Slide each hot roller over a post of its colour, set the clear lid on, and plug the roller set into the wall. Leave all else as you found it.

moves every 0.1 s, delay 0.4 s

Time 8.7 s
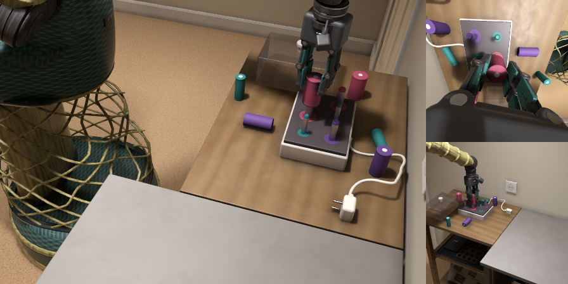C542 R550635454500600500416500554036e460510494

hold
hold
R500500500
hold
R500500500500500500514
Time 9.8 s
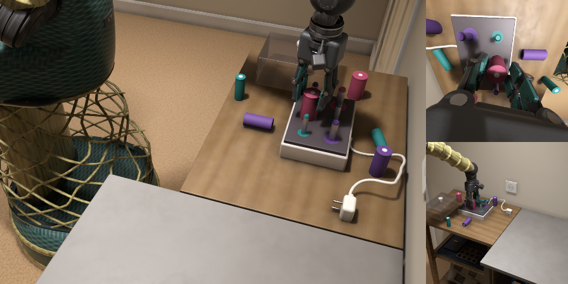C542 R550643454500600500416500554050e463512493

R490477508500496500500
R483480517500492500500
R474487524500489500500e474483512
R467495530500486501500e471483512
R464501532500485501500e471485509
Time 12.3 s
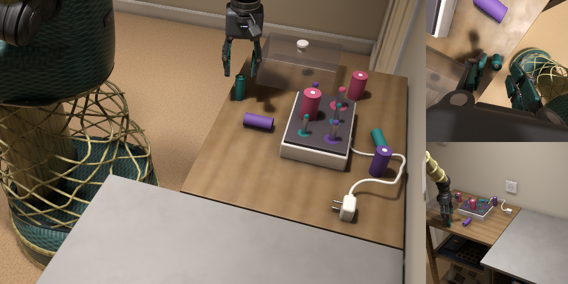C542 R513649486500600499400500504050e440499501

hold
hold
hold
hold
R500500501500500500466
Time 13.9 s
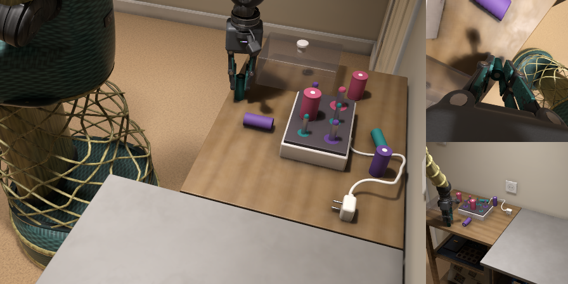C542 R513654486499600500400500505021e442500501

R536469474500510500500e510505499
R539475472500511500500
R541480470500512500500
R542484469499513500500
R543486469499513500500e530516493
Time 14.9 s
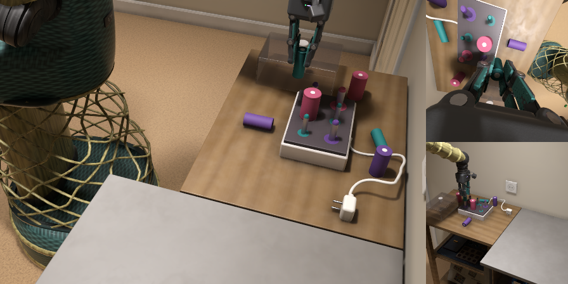C542 R548622461499600500408499539021e452505496

R509520494
R502513499
R500505501
R499500500
hold
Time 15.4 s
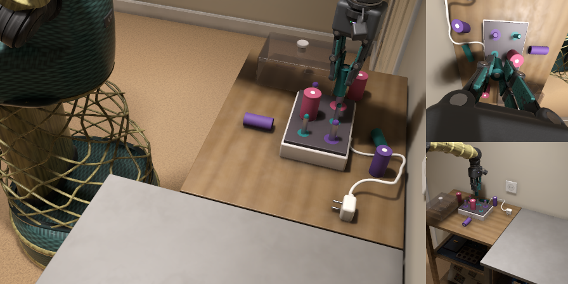C542 R564626450499600501415499553021e465514490

R500500501
R500500501
hold
hold
R499501500
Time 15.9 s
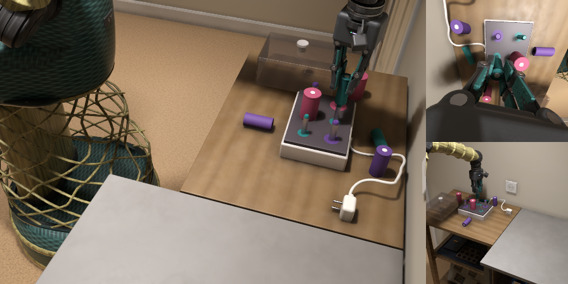C542 R564630449500600500416500554021e466515489

R499502501
R500503502
R500504501
R500506500e504502503
R500509500
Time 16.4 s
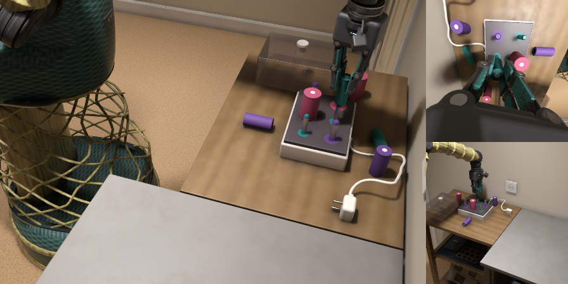C542 R564630449500600500416500554021e466515489

R500513501
R500517500
R500518500
R500517500
R499514501
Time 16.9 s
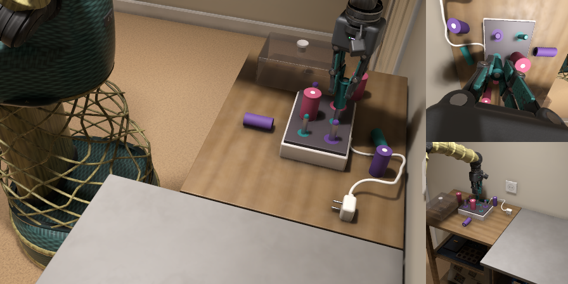C542 R564634450500600500416500554021e468516490

R499510501
R500505500
hold
hold
R500501501500500500523
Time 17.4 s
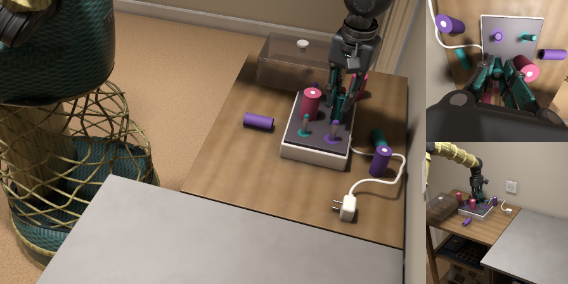C542 R564643450500600500416500554021e471519488

hold
hold
hold
R500493500
R500483499
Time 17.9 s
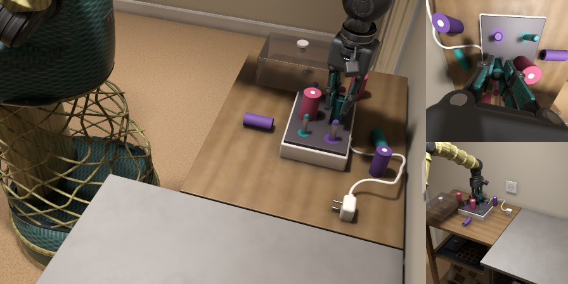C542 R564644450500600500416500554031e472520488

R503477495500499500500e493495502
R507477490500498500500
R514484482500495500500
R520493473500492500500
R524502466500491500500
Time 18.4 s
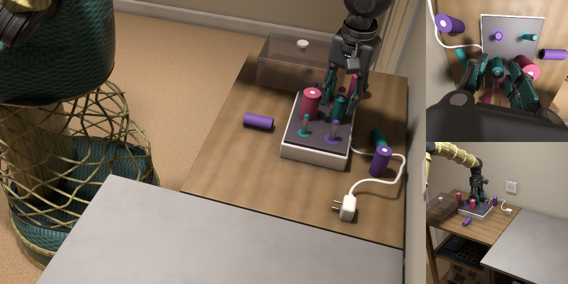C542 R564639449500600500415500553044e470518488

R526509464500490500500
R525515466500490500500
R521520469499492500500e520526475
R515522477499494499500e516522483
R509520488500496499500e511516490
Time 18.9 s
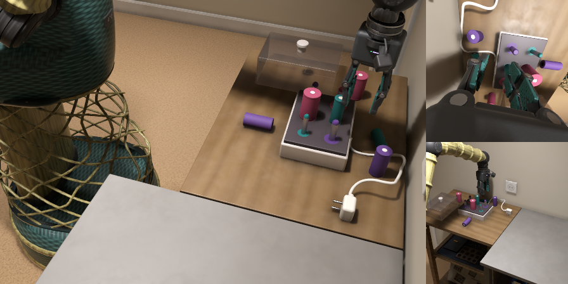C542 R574635436500600501409500542044e476525475

R503514496e506509496
R501505499e502502499
Re500499500
hold
hold
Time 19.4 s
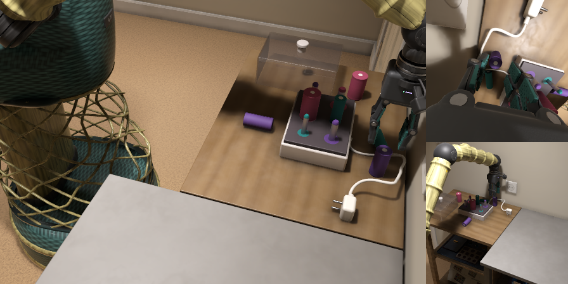C542 R583645423499600501405499531044e484536466

R501508501499500500508
R501516502499499499500
R501520501
R500517500
R500513500
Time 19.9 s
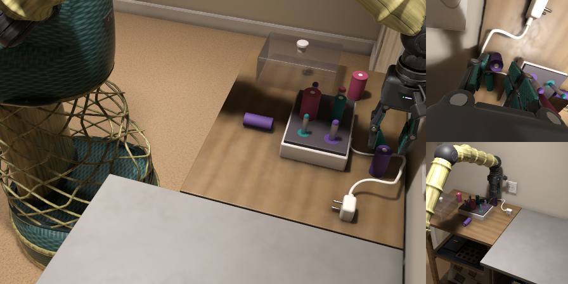C542 R583646423500600500405500531044e484536466

R500509501
R499505501
hold
R499499499
hold
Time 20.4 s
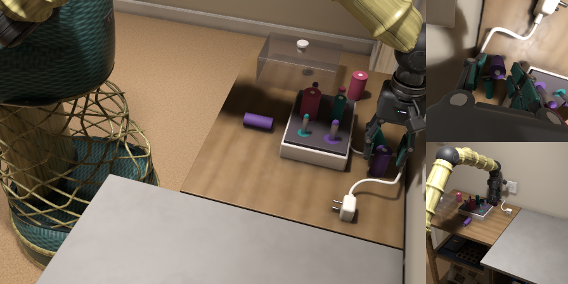C542 R584655423501600500405501530052e486539465

R500500500
hold
hold
R500500501
hold
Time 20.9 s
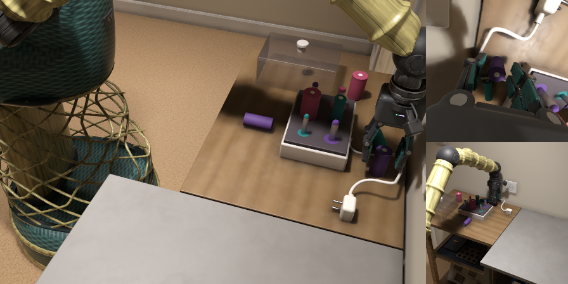C542 R583656423501600500405501530052e486539464

hold
hold
R500500500500500500471
hold
hold
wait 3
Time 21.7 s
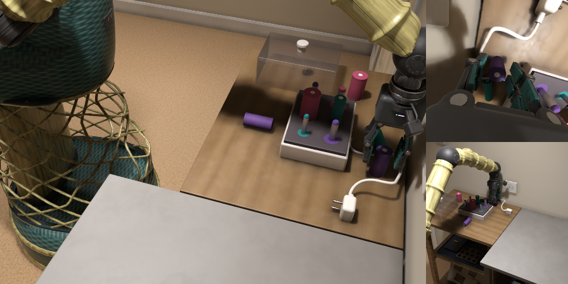C542 R583656423501600500405501530029e487539464

R500493501
R500481501
R498467504500499500500
R494457508500498500500e485479509
R490454515500496500500e481475513
R487456522500493501500e478472515
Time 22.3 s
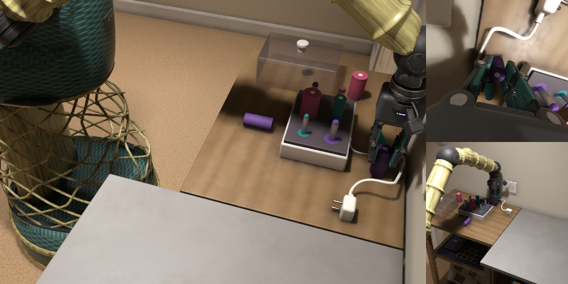C542 R584653424501600500405501530029e485538465

R483461529500490501500e476471517
R479468535500489501500e473471518
R476476538500488501500e472472518
R474482541501486501500e473474518
R473488543501486501500e473477518
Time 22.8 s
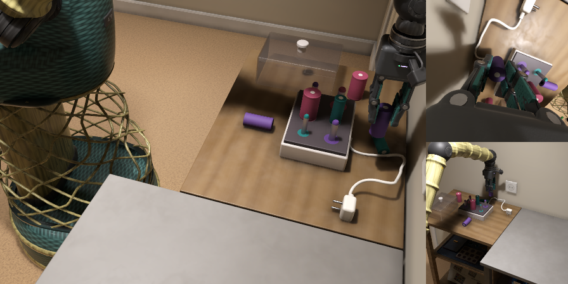C542 R577630433501600499402501520029e474523472

R473492544501486501500e473479517
R474498542501486500500
R476507539500487500500
R482516529500490501500
R490522518501494501500
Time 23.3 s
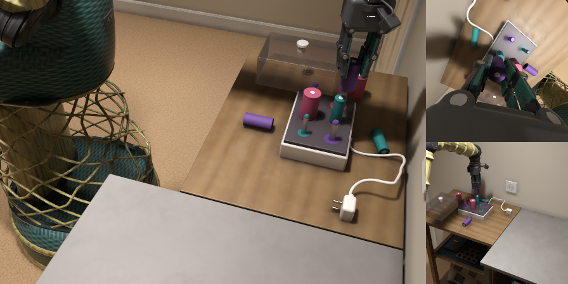C542 R563621455501600500400501495029e459509482

R496520509
R498512502
R499504501500500500500
hold
hold
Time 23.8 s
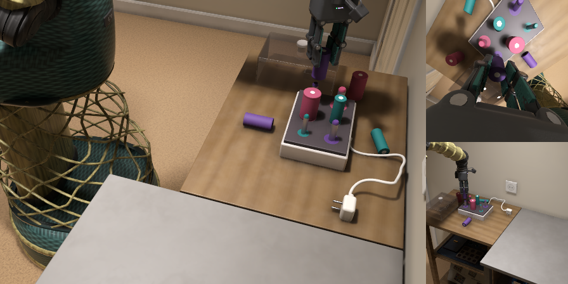C542 R555629469500600500402500479029e455506485

hold
R500500499
hold
hold
R499499499
hold
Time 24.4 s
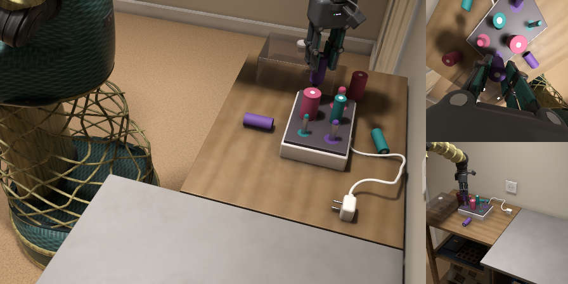C542 R555630469500600500402500479029e455507485

hold
hold
R500503501
R500505501499500499500e502501506
R500507501e502502506
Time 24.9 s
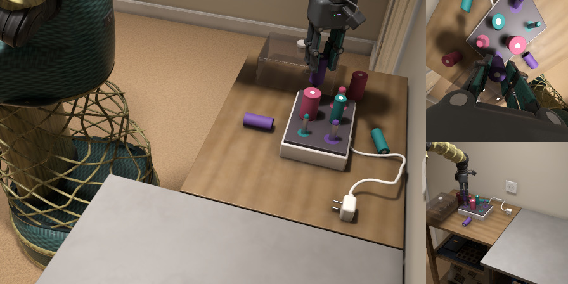C542 R554630468500600500402500479029e455507485

R499509501e503503501
R499513500e506504499
R500517499e508505499
R500518501
R500518501
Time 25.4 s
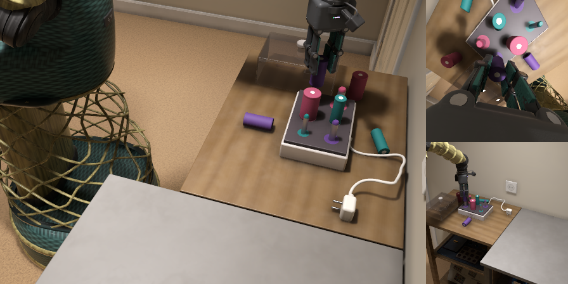C542 R555632469501600499402501479029e456507486

R500514500
R500510499
R500505500
hold
hold
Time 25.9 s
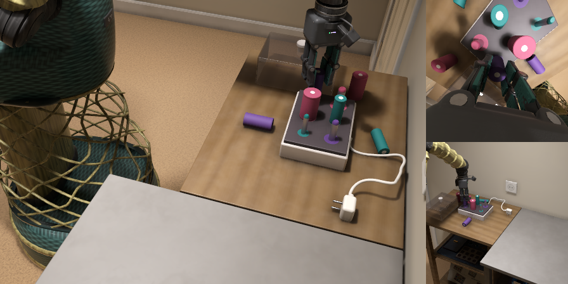C542 R554642469501600499402501479029e461511485

R499501500500500500529
hold
hold
hold
R500497501
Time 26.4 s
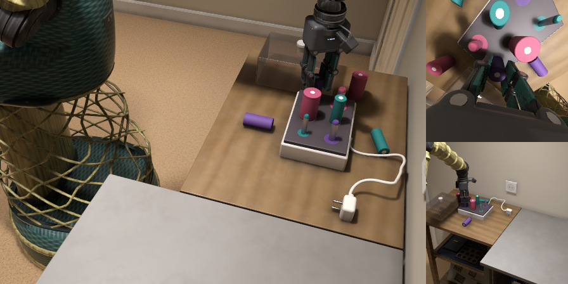C542 R554644469501600499402501479029e461511485

R501486501
R503474501500499500500
R508470505500496500500e492494504
R516474511500492500500
R526487518500488501500
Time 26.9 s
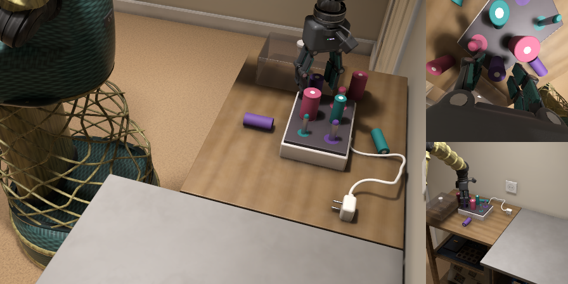C542 R555642469501600499402501479058e460510485

R534500522500484501500
R539512524500482500500
R540519526500482500500
R538522526500482500500e534530503
R536524524500483500500e531530505
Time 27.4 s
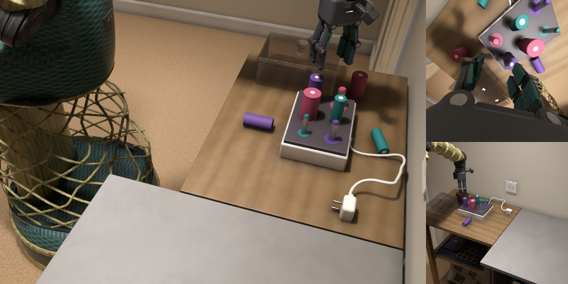C542 R565632476500600499408500462058e463512486

R526522518500487499500
R516518511500492499500
R507509505
R502503502
R500500501
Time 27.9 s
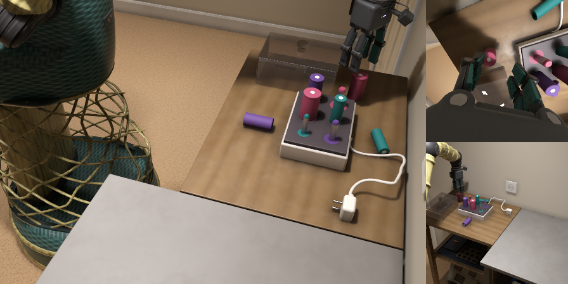C542 R585643489499600499424499435058e479528487

hold
hold
hold
R499499499
hold
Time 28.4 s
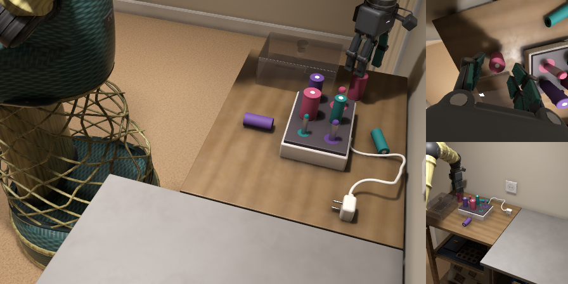C542 R587646490500600499426499433058e482530487

hold
hold
R500508500
R500516500501499500500
R500520500
R500519499
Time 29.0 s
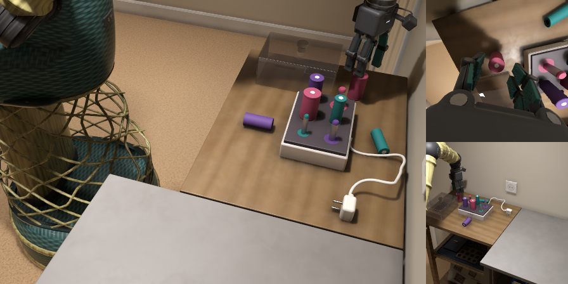C542 R586646490500600499426499433058e481530487

R500514500
R500510500
hold
hold
hold
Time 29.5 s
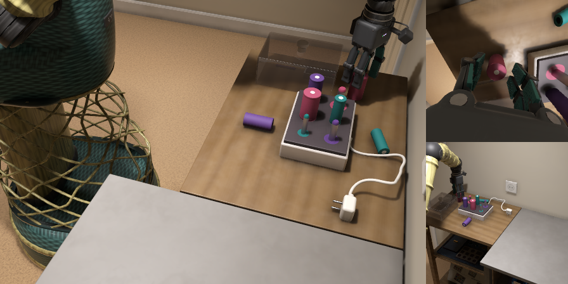C542 R587655490500600500426500432058e485534485

hold
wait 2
R500500501
hold
R500500501
hold
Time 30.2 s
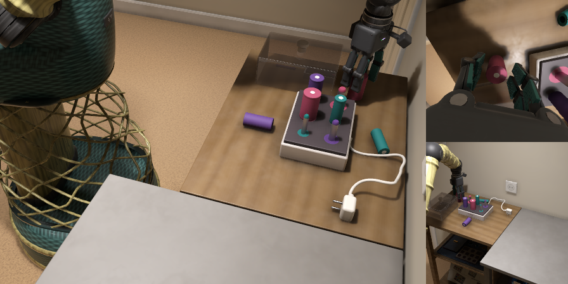C542 R587656490500600500426500432058e485534485

hold
R500500500500500500471
hold
hold
hold
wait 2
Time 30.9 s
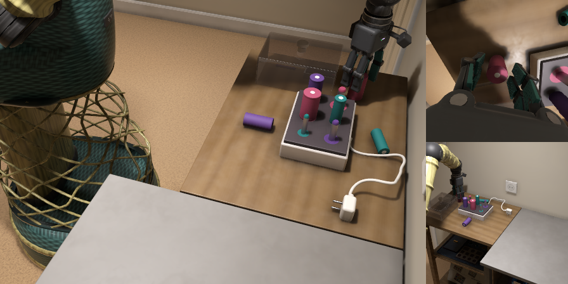C542 R587656490500600500426500432053e485534485

R500494500
R499483500
R498471498e488486502
R495462494500498500500
R491458488500496500500
R487461482500495500500
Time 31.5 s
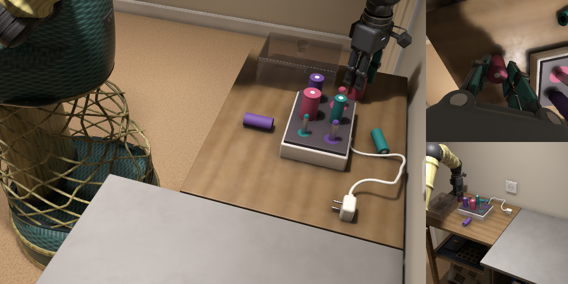C542 R587654490500600500426500432034e484533485

R482467475500493501500
R478475469500491501500e477481477
R476482466500490501500e477483476
R476488467500490500500e478486475
R480495472500492500500
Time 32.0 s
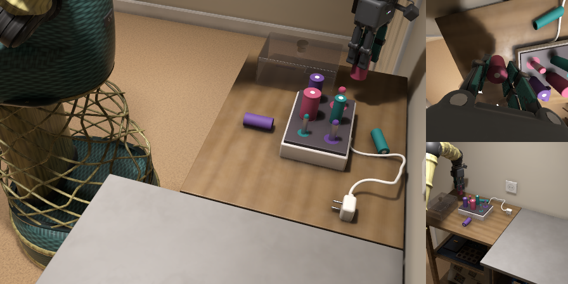C542 R582634483501600500431500428034e473521479

R486502479500495501500
R492506488499497501500
R497506496
R499503500
R500501501
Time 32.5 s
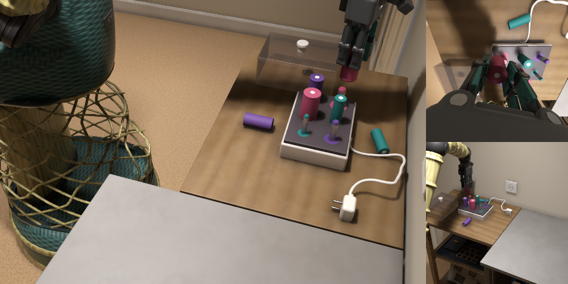C542 R570628466500600500444500417034e463515466

hold
hold
hold
R500502501501500500500
R501506501
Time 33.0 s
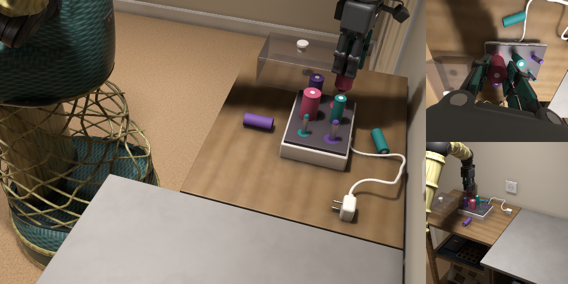C542 R569630464500600499446499416034e463515466

R501508500
R500509500
R500513501
R500517501
R500519501
R500518501
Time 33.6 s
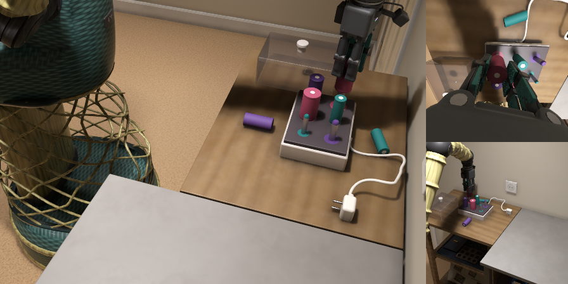C542 R569632464499600500445499416034e464516465

R500514501
R500510501
R500505501
hold
hold
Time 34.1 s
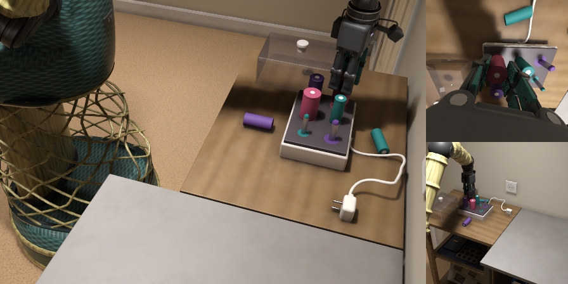C542 R569642464500600500445499416034e468520464

R500500501501499500518
Re501500502
R500500501500500500500
R500499500
R499492499
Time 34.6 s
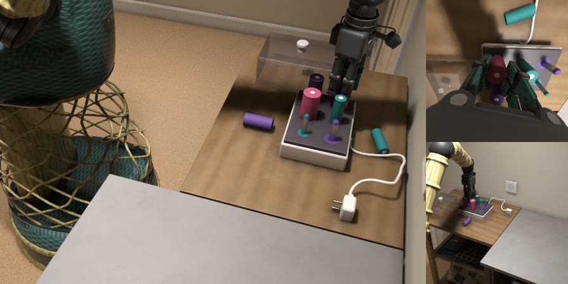C542 R569644464500600500446500416037e468520464

R498480499
R492471500499499498500
R483470500498498496500
R471477498496496493500
R458489496495493490500
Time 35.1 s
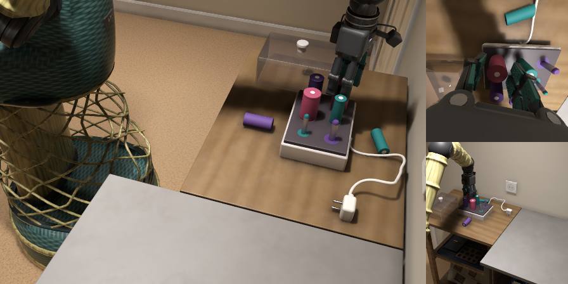C542 R569640464500600500446500416053e467518465

R451501497495492488500e452469508
R449509497494492488500
R450515497494492489500
R451519495494493489500
R455525495495493490500
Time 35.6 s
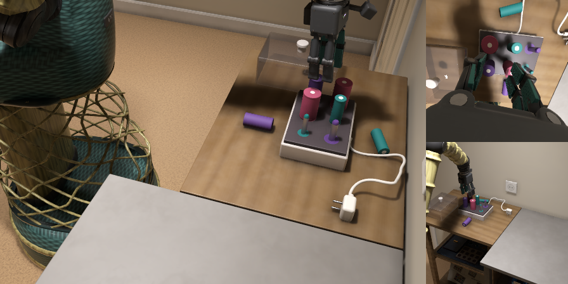C542 R551631462516599494454502411053e445503467

R461531497496494491500
R472532498497496494500
R485528499498498497500
R494518500
R498508500
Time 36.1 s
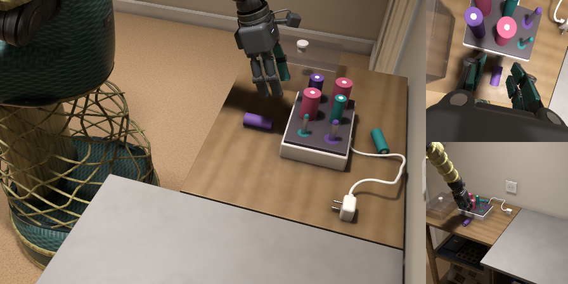C542 R525644460538592488467501406053e432495477

hold
hold
R501500501
R501500501
hold
